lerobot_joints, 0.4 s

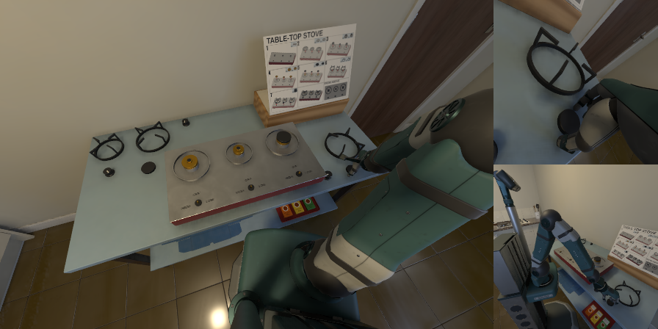R joints 29 17 134 -9 0, 464 -210 15, 0 0 -100, 87 -49 0, 34, tips 15 13 125, 15 81 126, 6 44 74. Torso joints 479. Base. Camera 9 183 658, 54 8 -84, 14 -99 0
{"j1.pos": 29.4, "j2.pos": 17.5, "j3.pos": 133.8, "j4.pos": -8.5, "j5.pos": 0.1, "grip.pos": 36, "thumb_x.pos": 14.7, "thumb_y.pos": 13.0, "thumb_z.pos": 124.5, "index_x.pos": 15.3, "index_y.pos": 80.6, "index_z.pos": 125.6, "middle_x.pos": 6.4, "middle_y.pos": 43.8, "middle_z.pos": 74.0, "t1.pos": 479.3, "forward.pos": 0.0, "left.pos": 0.0, "turn_left.pos": 0.0}

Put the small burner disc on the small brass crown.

{"j1.pos": 29.4, "j2.pos": 17.7, "j3.pos": 133.8, "j4.pos": -8.7, "j5.pos": 0.1, "grip.pos": 18, "thumb_x.pos": 16.1, "thumb_y.pos": 26.0, "thumb_z.pos": 122.6, "index_x.pos": 16.2, "index_y.pos": 67.1, "index_z.pos": 123.7, "middle_x.pos": 6.4, "middle_y.pos": 43.8, "middle_z.pos": 71.0, "t1.pos": 479.2, "forward.pos": 0.1, "left.pos": 0.0, "turn_left.pos": 0.0}
